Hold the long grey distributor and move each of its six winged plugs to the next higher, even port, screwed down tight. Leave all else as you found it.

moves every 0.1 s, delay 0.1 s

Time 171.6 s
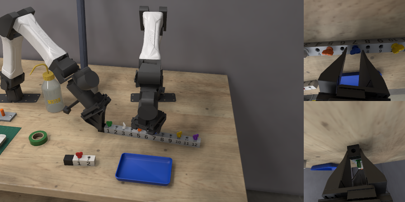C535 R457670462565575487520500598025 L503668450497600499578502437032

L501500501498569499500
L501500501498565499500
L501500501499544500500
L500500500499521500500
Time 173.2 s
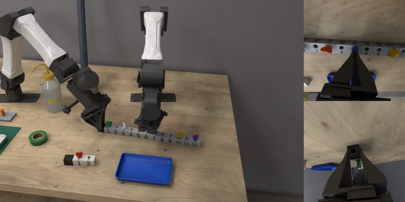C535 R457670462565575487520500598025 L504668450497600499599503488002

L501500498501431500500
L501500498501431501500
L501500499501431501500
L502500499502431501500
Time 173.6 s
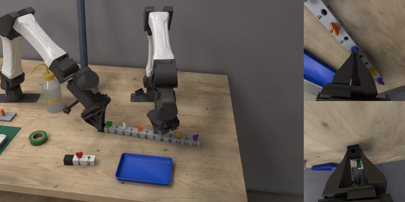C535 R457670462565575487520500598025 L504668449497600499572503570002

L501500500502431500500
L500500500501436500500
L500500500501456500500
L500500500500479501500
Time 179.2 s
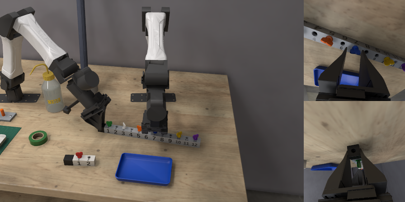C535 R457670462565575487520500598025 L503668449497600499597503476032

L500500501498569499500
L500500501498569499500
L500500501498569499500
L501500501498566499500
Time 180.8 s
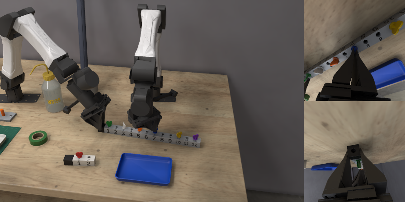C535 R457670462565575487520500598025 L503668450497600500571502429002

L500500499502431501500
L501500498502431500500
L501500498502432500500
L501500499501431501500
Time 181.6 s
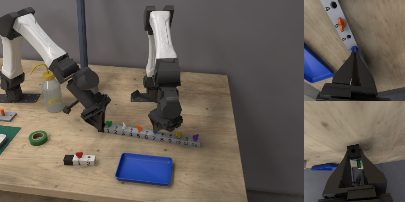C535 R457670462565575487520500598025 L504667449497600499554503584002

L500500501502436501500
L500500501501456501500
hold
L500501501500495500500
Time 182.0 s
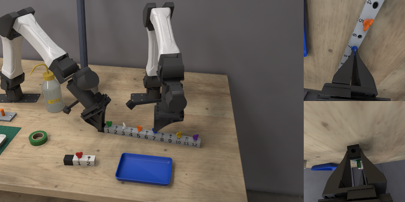C535 R457670462565575487520500598025 L504667449497600498497502600002

hold
L499501500500504500530
L500500500500525500500
L501500500499548499500
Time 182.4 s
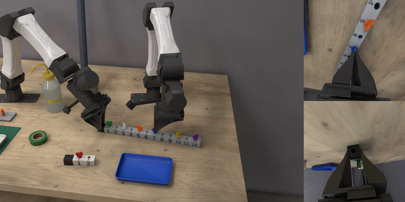C535 R457670462565575487520500598025 L504667449497600498506502600025

L501500499498564499500
L500500499499568499500
L500501500499569499500
L499501500498569499500
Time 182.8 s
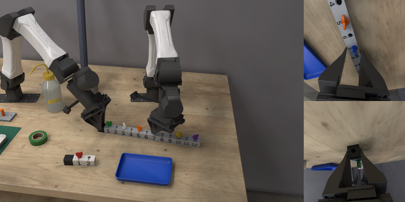C535 R457670462565575487520500598025 L504667449497600499579503561032

L499501501498569499500
L499501501499569499500
L499501500499569499500
L498500500498569500500
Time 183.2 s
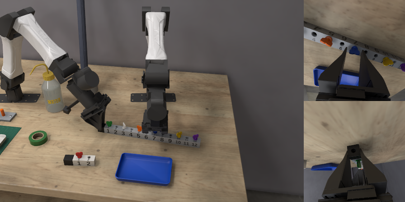C535 R457670462565575487520500598025 L504668449497600499597503476032

L499500501498570500500
L499500501498569499500
L501500501498570499500
L502500501498565499500
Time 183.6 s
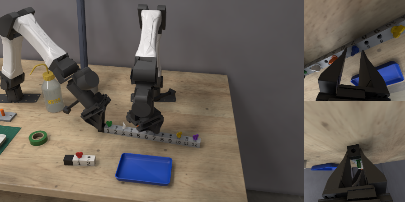C535 R457670462565575487520500598025 L503668450497600499552501415032

L501500501499545500500
L500500500499521500500
hold
hold
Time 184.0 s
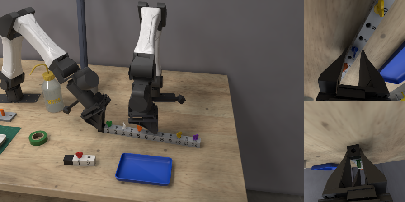C535 R457670462565575487520500598025 L503668450497600499504500400032

L501500499500499500468
L500500499500493500500
L499500499501473500500
L499500499501451500500
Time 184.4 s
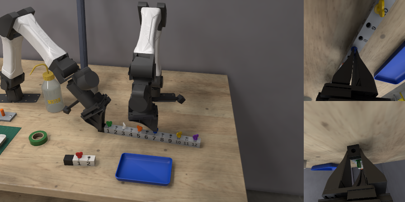C535 R457670462565575487520500598025 L504668450497600500516500401003

L498500499501436500500
L498500499501432501500
L499500498501431501500
L500500498502432501500
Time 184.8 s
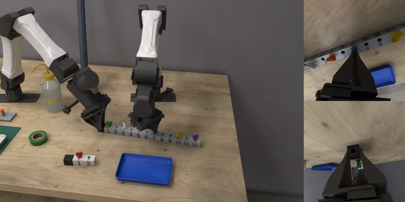C535 R457670462565575487520500598025 L504668450498600499585501447002

L500500498501432501500
L500500498501432501500
L500500498501431501500
L501500498501431501500
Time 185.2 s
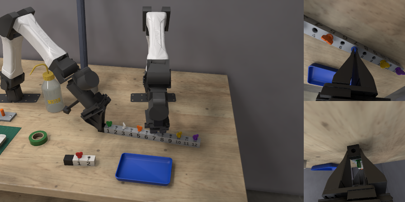C535 R457670462565575487520500598025 L503667450497600499595503532002

L501500498501431501500
L501500499502431501500
L500500499502431501500
L500500500502435500500
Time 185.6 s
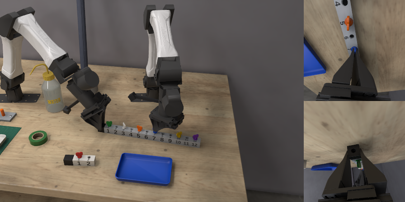C535 R457670462565575487520500598025 L503667449497600499535502594002

L500501500501456500500
hold
L500501500500495500500
hold
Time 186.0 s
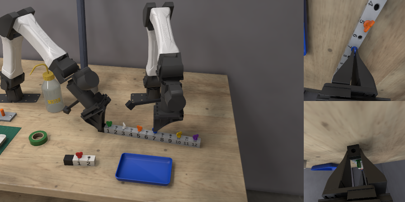C535 R457670462565575487520500598025 L504667449498600498497502600002

L500501500500503500530
L500500500499524500500
L501500500499548500500
L501500499498564499500
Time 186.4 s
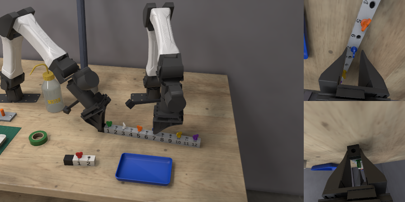C535 R457670462565575487520500598025 L504667449497600499525502597032

L500500500498569499500
L500500500498569499500
L500501500499569499500
L499501500499570499500
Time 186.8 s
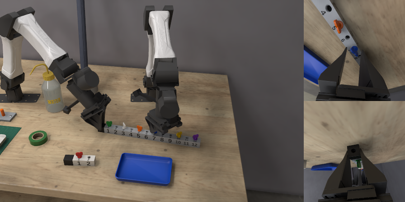C535 R457670462565575487520500598025 L504667449497600499591503542032

L499501500498569499500
L499501500498569500500
L499501501498569499500
L499500500498569499500
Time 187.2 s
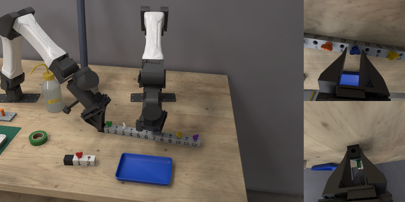C535 R457670462565575487520500598025 L503668450497600499589502455032

L499500500498569499500
L500500500498569499500
L502500500498565499500
L501499500499544500500
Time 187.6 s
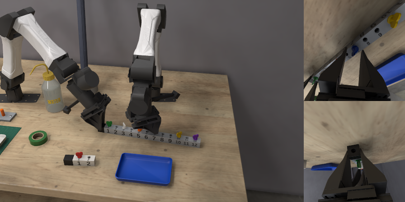C535 R457670462565575487520500598025 L503668450497600499521500402032

hold
L500500500500505500500
hold
L501500500500500500468
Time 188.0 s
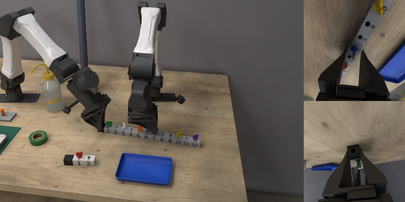C535 R457670462565575487520500598025 L503668450497600500504500400032

L500500500500498500500
L500500500500493500500
L500500500501472500500
L498500499501451500500
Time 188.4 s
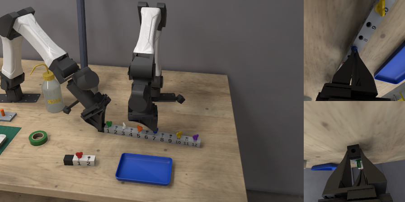C535 R457670462565575487520500598025 L503668450497600500510500401002

L498500499502437500500
L498500498502432501500
L499500498502432501500
L500500498501431501500
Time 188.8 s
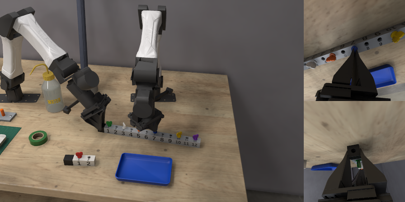C535 R457670462565575487520500598025 L503668450497600500585502447002

L500500498501432501500
L500500498501431501500
L501500498501431501500
L501500499502431501500
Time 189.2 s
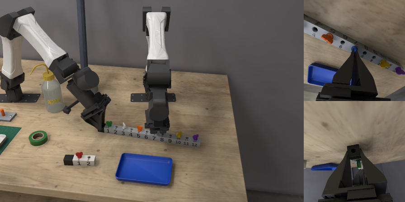C535 R457670462565575487520500598025 L504667449497600499595503532002

L501500499502431501500
L502500499502432500500
L501500499501431500500
L500500500501436500500
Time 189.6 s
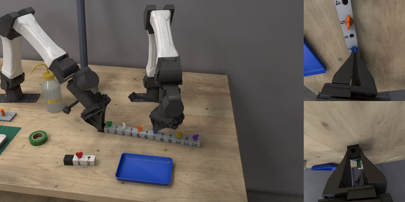C535 R457670462565575487520500598025 L504667449497600499535502594002

L499500500501456501500
hold
L500501500500494500500
hold
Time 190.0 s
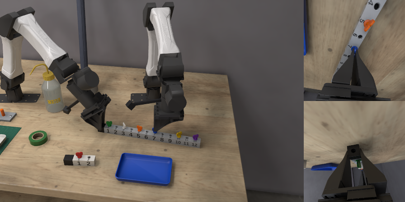C535 R457670462565575487520500598025 L504667449497600499497501600002

hold
L500500499499525500530
L501500499499550500500
L501500499498565499500
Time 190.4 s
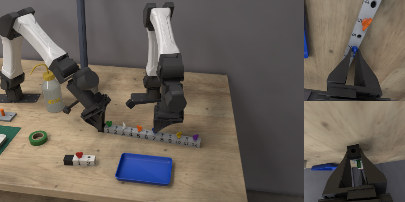C535 R457670462565575487520500598025 L504667449497600499525502597032

L500500500498569499500
L499501500499569499500
L499501500499569499500
L498501500499569500500
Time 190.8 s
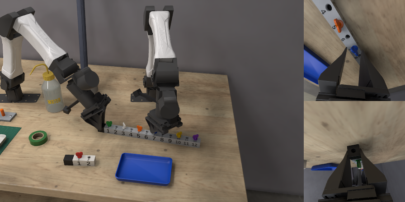C535 R457670462565575487520500598025 L504667449497600499591503542032

L499500501498570500500
L499501501498569500500
L499501501498569499500
L499501501498569499500
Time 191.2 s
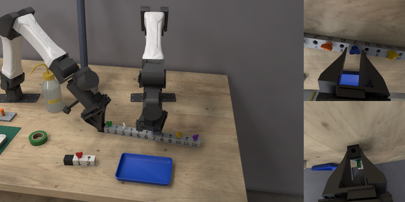C535 R457670462565575487520500598025 L503668449497600499589502455032

L499500501498570500500
L500500500498569500500
L500500500498565500500
L500501500498545500500
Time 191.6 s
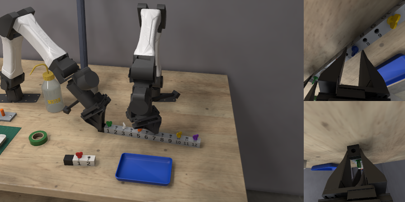C535 R457670462565575487520500598025 L503668450497600500522501402032

L500500500499521500500
hold
hold
L500500499500498500468
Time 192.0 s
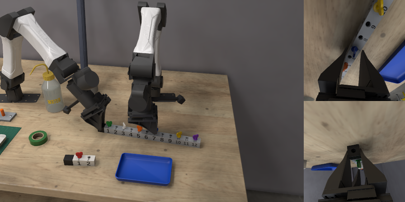C535 R457670462565575487520500598025 L503668450497600500504500400032

L500500499500493500500
L499500499501473500500
L498500499501451500500
L498500498502436500500
